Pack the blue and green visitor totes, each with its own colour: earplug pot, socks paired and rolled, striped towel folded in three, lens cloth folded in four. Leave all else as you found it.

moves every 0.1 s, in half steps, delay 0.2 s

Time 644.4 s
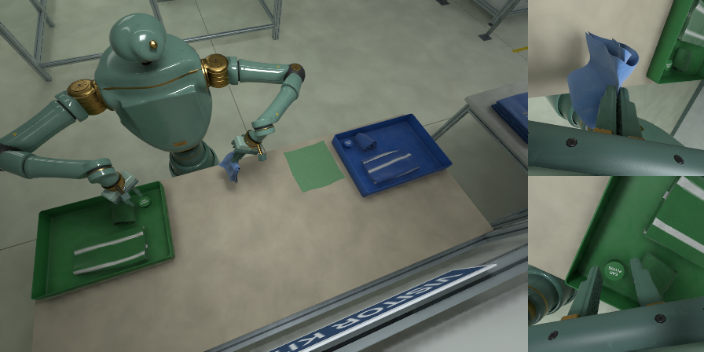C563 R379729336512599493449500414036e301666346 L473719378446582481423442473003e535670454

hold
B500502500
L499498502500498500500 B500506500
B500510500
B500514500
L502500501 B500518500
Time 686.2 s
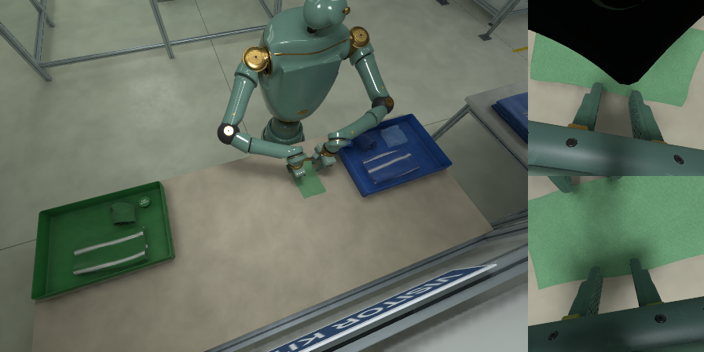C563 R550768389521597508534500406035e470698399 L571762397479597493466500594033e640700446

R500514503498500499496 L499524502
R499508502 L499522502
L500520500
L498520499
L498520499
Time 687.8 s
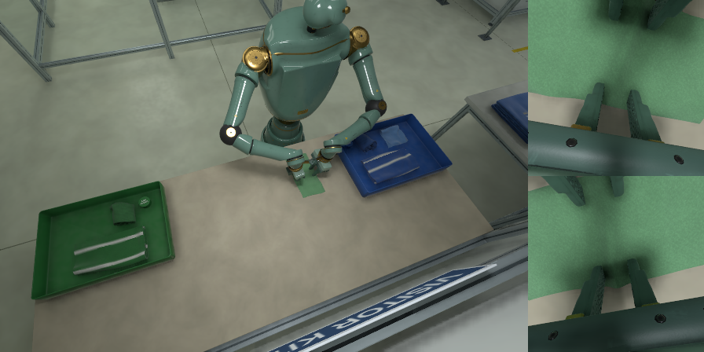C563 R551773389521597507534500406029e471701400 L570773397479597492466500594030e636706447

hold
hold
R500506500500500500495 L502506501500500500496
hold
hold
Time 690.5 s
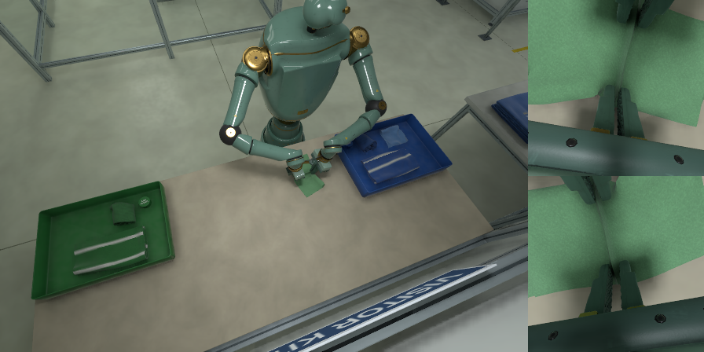C563 R551773389522597508534500406009e471701400 L570773397479597492466500594004e636706447

R497506500500500500497
hold
hold
R497506500502500501504
hold
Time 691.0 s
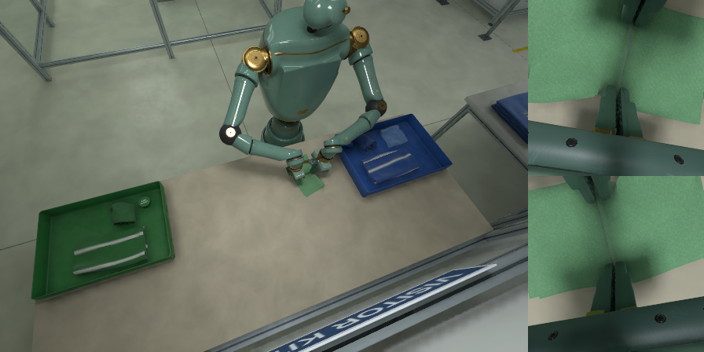C563 R551773389522597507534499406002e471701400 L570773397479597492466500594003e637707448

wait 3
R497502500 L502502501
R497498500 L502498501
R500492500 L500492500
R500486500 L500486500
R500486500 L502484501
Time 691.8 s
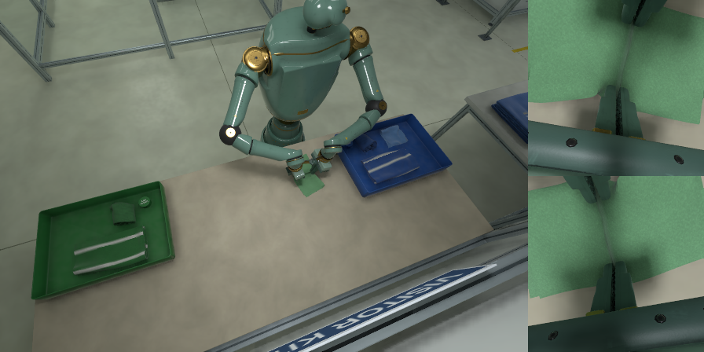C563 R551773389522597508534500406002e471701400 L570773397479597492466500594003e637706447

R499488502 L502488501
hold
hold
hold
hold
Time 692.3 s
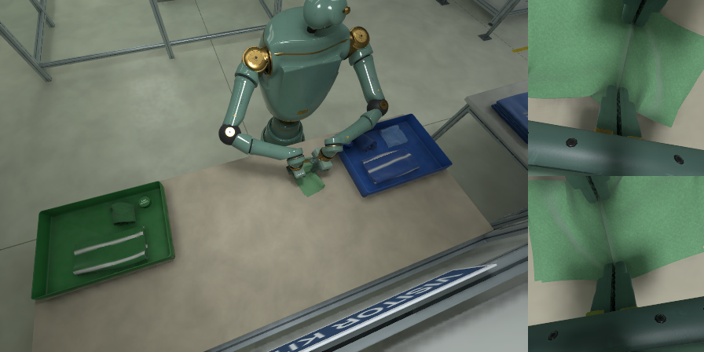C563 R551770389522597508534500406002e470700399 L570770397479597492466500594002e637705447

R500506500 L500506500
R500514500 L502512501
R499516502 L502516501
R499514502 L502514501
R498508499 L500510503
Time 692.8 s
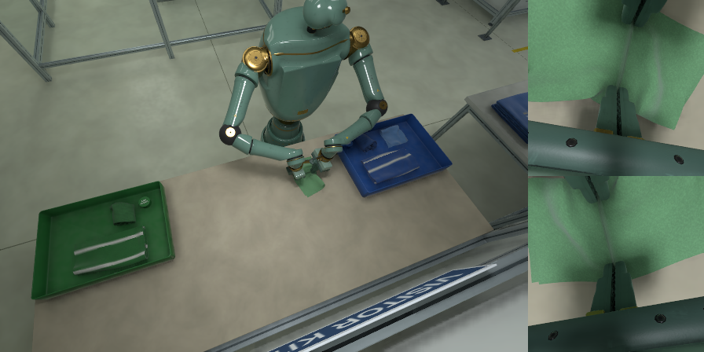C563 R551772389522597508534500406002e471700400 L570772397479597492466500594002e637706447

R498504499499500502515 L500508503500500500514
R498504499499500502505 L502508501500500500506
L502508501501500498505
R499502502500500500506
hold
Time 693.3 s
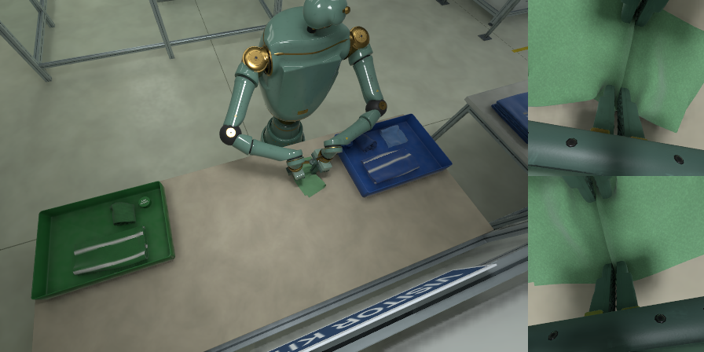C563 R551773389521597508534500406004e471701400 L570773397479597492466500594006e637707448

hold
R500504500
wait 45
R500502500500500500504 L500504500500500500504
hold
hold
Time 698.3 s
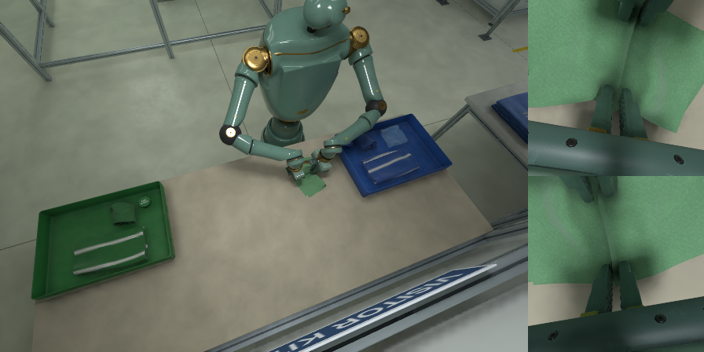C563 R551773389522597508534500406010e471701400 L570773397479598492466500594011e636706447

hold
R500504500500500500505 L499504502500500500505
hold
R500502500500500500504 L500504500500500500505
hold
R500504500500500500505 L500504500502500501505
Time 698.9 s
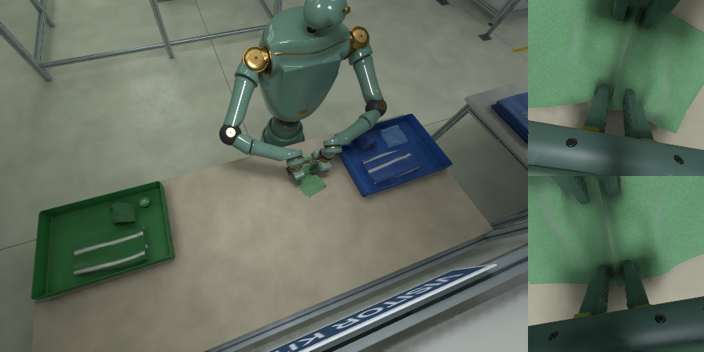C563 R551773389522597508534500406019e471701400 L570773397479597492466501594019e636706447

hold
R499502502500500500505 L502504501500500500505
hold
R500504500502500501504 L500504500500500500504
hold
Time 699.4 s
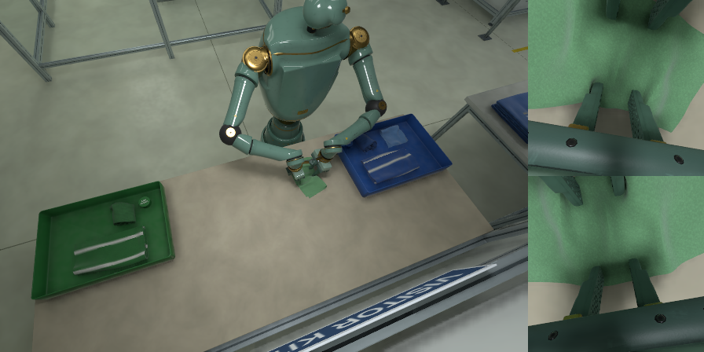C563 R551773389522597507534499406033e471701400 L570773397479597492466500594032e636706447

hold
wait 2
R499504502500500500500
hold
hold
R500498500 L502498501
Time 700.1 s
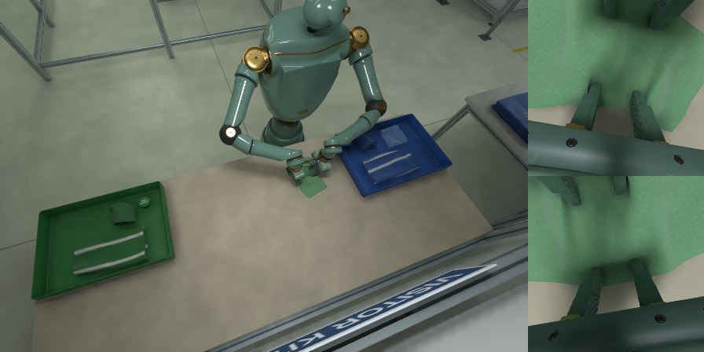C563 R551773389522597508534500406037e471701400 L570773397479597492466500594036e636706447

R500492500 L502492501
R500480500 L502480501
R499468502 L502470501
R496458502 L505458504
R493450500 L508450503
R491436495 L512436504
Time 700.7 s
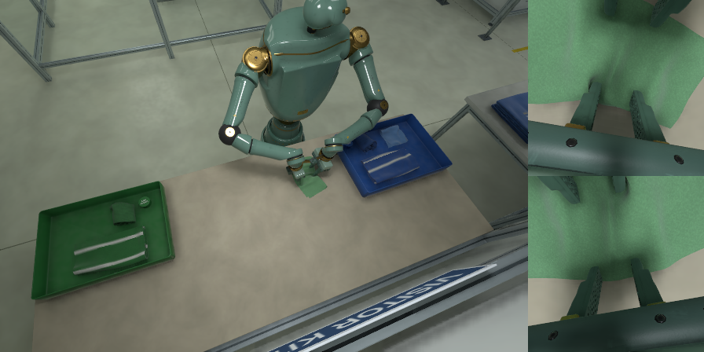C563 R551769389521597508534500406037e470699399 L571769397479597492466500594036e638705447

R488428496 L512428504
R490438497 L511438506
R493456500 L509456505
R497478500 L503476502
hold
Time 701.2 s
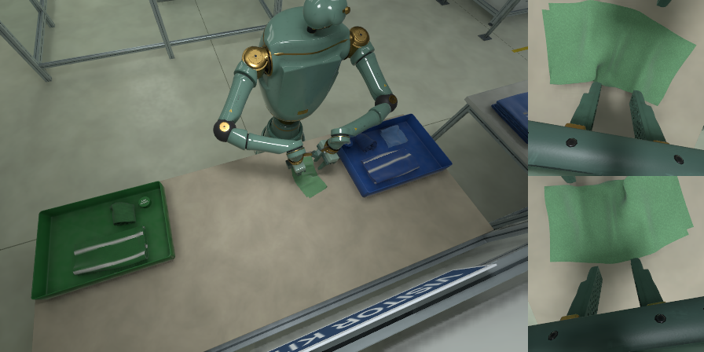C563 R548754388522597507534500406037e466691398 L574754398479597492466501594036e644696446

hold
hold
L502500501
R502498501 L503500502 B500499500
R506498505 L506500505 B501497500
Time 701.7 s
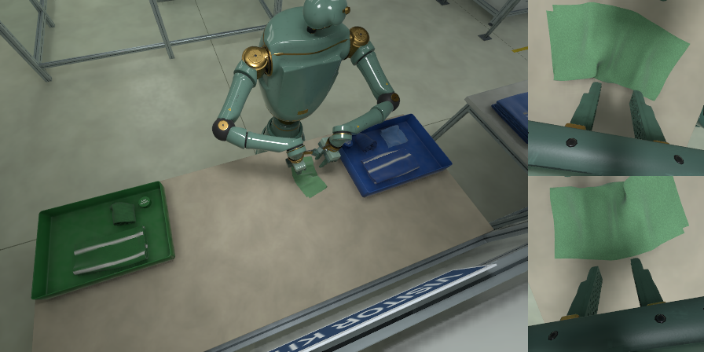C563 R548751388521597508534500406037e466689397 L574751398479597492466500594036e644694445

R510500507 L510500507 B502494500
R513500510 L514500511 B502492500
R517500511 L517500513 B502490500
R522498514 L521498516 B503488499
R525500517 L523500515 B503486499
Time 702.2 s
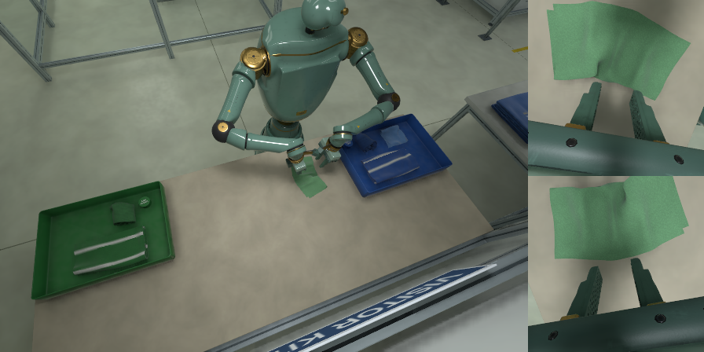C563 R548751388521597508534500406037e465690395 L574751398479597492466500594036e645694445

R525500517 L523500515 B503485500
R527500518 L527500518 B504485500
R528498519 L528498519 B504484500
R528500519 L528500519 B504484499
R524498518 L524500518 B503485499
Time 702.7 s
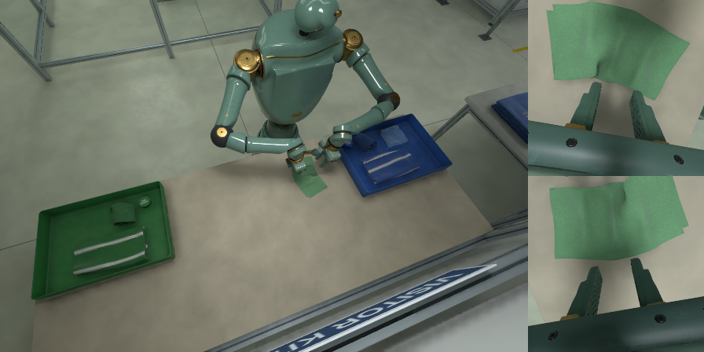C563 R548751388521597508534500406037e465691390 L574751398479597492466500594036e645694446

R524498518 L524500518500498500500 B503486499
R523498515 L523498515 B503487500
R520500513 L520498513 B503488500
R515500509 L517500511 B502490500
R513498510 L513500510 B502492500
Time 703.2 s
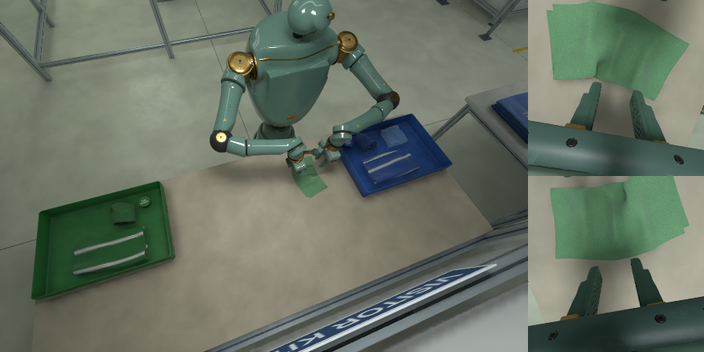C563 R548751388521597508534500406037e464691385 L574751398479597492466500594036e644694446

R510498507 L510498507 B502495500
L505498504
R502500501 L502500501
hold
hold
